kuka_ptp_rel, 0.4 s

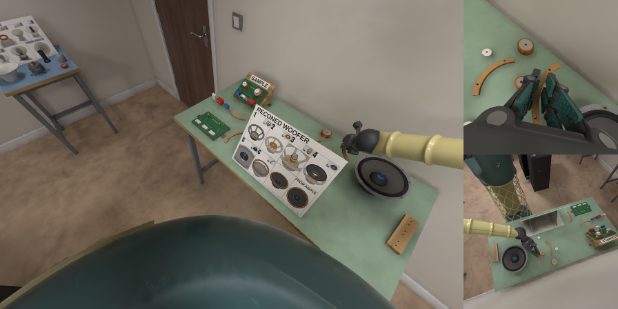R joints 100 30 49 98 43 40 89, 890 -106 117, 63 11 -77, 18 -98 1, 13. Torso joints 817. Base. Camera 113 39 807, 51 32 -80, 53 -85 0

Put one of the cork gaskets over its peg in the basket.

PTP_REL {A1 7.74, A2 3.72, A3 -6.30, A4 5.44, A5 4.65, A6 -13.24, A7 -14.93}
GRIP(7.0)
